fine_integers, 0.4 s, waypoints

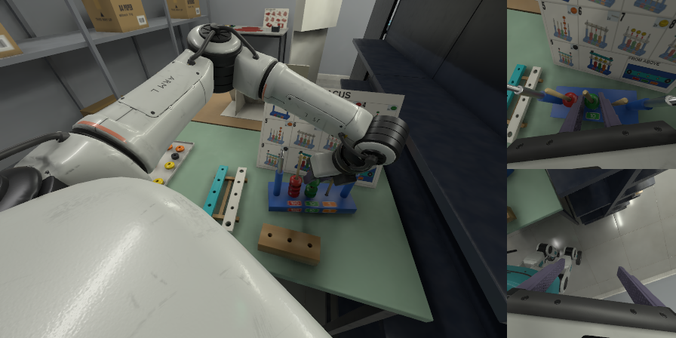R 251 -340 287, 0 0 -100, 0 -100 0, 128. L 509 199 99, 28 41 -86, 83 -56 0, 34. Base. Head 46 44. Camera 127 59 492, 50 52 -69, 72 -70 0
25063,-33986,28683,-31408,5,0,12800,50929,19939,9860,-24911,-13213,-6718,3415,0,0,0,8004,7681

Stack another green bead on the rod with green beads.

25058,-33997,28684,-31410,4,2,12800,50929,19941,8261,-24918,-13230,-6705,4916,-19,-1,-3,7999,7681
